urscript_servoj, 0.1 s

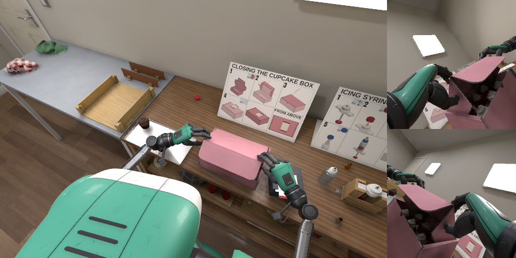R joints 1 28 4 109 113 -48 -73, 490 -158 156, 50 69 -52, 32 40 86, 37, tips 14 23 124, 23 78 125, 7 72 124, -9 40 62, -21 39 56. L joints 5 33 -9 112 114 -35 -73, 490 96 159, 49 -70 -51, -31 40 -86, 39, tips 14 -21 124, 24 -76 125, 6 -74 125, -10 -40 62, -21 -39 56. Torso joints 299. Base. Camera 32 -150 913, 51 33 -79, 47 -88 -7
servoj([0.0229, 0.4939, 0.0693, 1.9001, 1.9765, -0.8291, -1.2699]) # right
rq_move(156) # right
set_thumb([0.014, 0.023, 0.124]) # right
set_index([0.023, 0.078, 0.125]) # right
set_middle([0.007, 0.072, 0.124]) # right
set_ring([-0.009, 0.040, 0.062]) # right
set_little([-0.021, 0.039, 0.056]) # right
servoj([0.0799, 0.5709, -0.1520, 1.9491, 1.9950, -0.6140, -1.2759]) # left
rq_move(151) # left
set_thumb([0.014, -0.021, 0.124]) # left
set_index([0.024, -0.076, 0.125]) # left
set_middle([0.006, -0.074, 0.125]) # left
set_ring([-0.010, -0.040, 0.062]) # left
set_little([-0.021, -0.039, 0.056]) # left
set_torso([0.299])
set_base([0.000, 0.000, 0.0000])

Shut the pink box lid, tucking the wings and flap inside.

servoj([0.0055, 0.4561, 0.0821, 1.8894, 1.9926, -0.8544, -1.3581]) # right
rq_move(129) # right
set_thumb([0.015, 0.014, 0.125]) # right
set_index([0.023, 0.080, 0.125]) # right
set_middle([0.007, 0.079, 0.125]) # right
set_ring([-0.009, 0.040, 0.064]) # right
set_little([-0.021, 0.039, 0.058]) # right
servoj([0.0550, 0.5225, -0.1293, 1.9305, 2.0197, -0.6600, -1.3780]) # left
rq_move(127) # left
set_thumb([0.015, -0.014, 0.125]) # left
set_index([0.024, -0.080, 0.125]) # left
set_middle([0.006, -0.080, 0.126]) # left
set_ring([-0.010, -0.041, 0.065]) # left
set_little([-0.021, -0.039, 0.058]) # left
set_base([0.000, 0.000, -0.0002])
